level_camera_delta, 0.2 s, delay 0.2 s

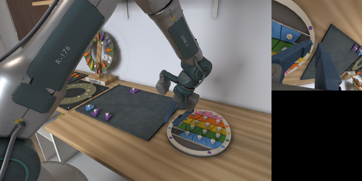R 105 432 609, -31 94 15, -85 -35 40, 16. Base. Camera 496, -3 43 90, 100 7 0

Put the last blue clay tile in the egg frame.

R396495562500461501500 B500500500
